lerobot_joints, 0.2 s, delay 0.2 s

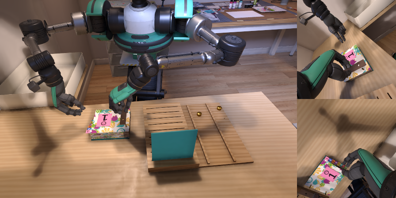R joints 101 61 -89 103 -82 84 -58, 506 -192 93, -11 73 -67, 11 -66 -74, 12, tips 15 33 124, 24 60 125, 6 60 125, -10 40 66, -21 39 60. L joints 94 37 -82 103 92 -56 -15, 494 -22 94, 2 -2 -100, -21 98 -2, 6, tips 15 -34 124, 23 -53 125, 6 -57 126, -10 -42 56, -22 -42 51. Torso joints 173. Base. Camera 990 154 570, -76 -11 -64, -12 99 -3
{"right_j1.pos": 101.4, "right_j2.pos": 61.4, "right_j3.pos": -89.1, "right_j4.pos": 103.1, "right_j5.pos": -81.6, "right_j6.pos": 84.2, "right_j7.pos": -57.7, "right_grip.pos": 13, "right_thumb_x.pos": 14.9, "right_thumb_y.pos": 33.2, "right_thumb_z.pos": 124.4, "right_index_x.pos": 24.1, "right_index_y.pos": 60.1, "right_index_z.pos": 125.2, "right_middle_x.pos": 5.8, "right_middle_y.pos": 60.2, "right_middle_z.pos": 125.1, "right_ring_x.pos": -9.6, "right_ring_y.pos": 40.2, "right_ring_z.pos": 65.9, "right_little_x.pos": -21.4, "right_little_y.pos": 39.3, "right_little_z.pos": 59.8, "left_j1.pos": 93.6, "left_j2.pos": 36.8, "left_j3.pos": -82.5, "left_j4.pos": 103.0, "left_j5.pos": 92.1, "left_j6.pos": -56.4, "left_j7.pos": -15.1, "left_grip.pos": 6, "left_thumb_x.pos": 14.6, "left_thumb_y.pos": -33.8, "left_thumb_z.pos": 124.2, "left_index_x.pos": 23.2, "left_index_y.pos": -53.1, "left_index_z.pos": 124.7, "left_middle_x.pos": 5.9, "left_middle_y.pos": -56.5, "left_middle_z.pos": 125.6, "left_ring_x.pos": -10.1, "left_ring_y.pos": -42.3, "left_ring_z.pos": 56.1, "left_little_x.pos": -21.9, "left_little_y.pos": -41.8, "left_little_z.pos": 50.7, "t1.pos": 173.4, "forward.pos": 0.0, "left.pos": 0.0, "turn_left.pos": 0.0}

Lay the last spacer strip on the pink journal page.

{"right_j1.pos": 101.4, "right_j2.pos": 61.4, "right_j3.pos": -89.1, "right_j4.pos": 103.1, "right_j5.pos": -81.5, "right_j6.pos": 84.2, "right_j7.pos": -57.7, "right_grip.pos": 13, "right_thumb_x.pos": 15.1, "right_thumb_y.pos": 33.3, "right_thumb_z.pos": 124.4, "right_index_x.pos": 24.2, "right_index_y.pos": 60.2, "right_index_z.pos": 125.2, "right_middle_x.pos": 5.8, "right_middle_y.pos": 60.1, "right_middle_z.pos": 125.1, "right_ring_x.pos": -9.6, "right_ring_y.pos": 40.3, "right_ring_z.pos": 66.1, "right_little_x.pos": -20.9, "right_little_y.pos": 39.4, "right_little_z.pos": 59.3, "left_j1.pos": 91.8, "left_j2.pos": 38.2, "left_j3.pos": -82.9, "left_j4.pos": 103.7, "left_j5.pos": 91.1, "left_j6.pos": -54.7, "left_j7.pos": -15.7, "left_grip.pos": 0, "left_thumb_x.pos": 16.3, "left_thumb_y.pos": -47.0, "left_thumb_z.pos": 120.2, "left_index_x.pos": 22.2, "left_index_y.pos": -49.2, "left_index_z.pos": 123.3, "left_middle_x.pos": 5.5, "left_middle_y.pos": -49.1, "left_middle_z.pos": 122.2, "left_ring_x.pos": -10.2, "left_ring_y.pos": -42.5, "left_ring_z.pos": 55.8, "left_little_x.pos": -21.5, "left_little_y.pos": -41.8, "left_little_z.pos": 50.7, "t1.pos": 173.4, "forward.pos": 0.0, "left.pos": -0.2, "turn_left.pos": 0.0}
